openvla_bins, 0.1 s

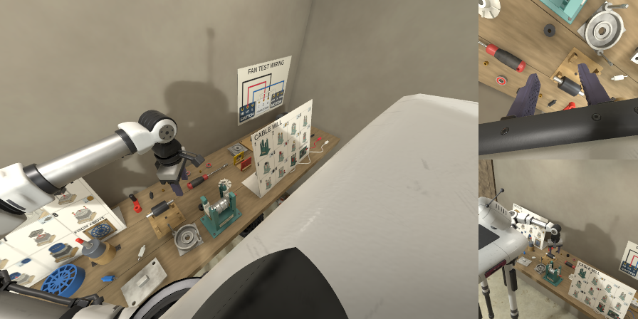R -191 83 530, -1 71 70, -1 70 -71, 54. Base. Camera 608, 0 -72 -69

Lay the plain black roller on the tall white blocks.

115 133 133 128 113 113 124 128 128 128
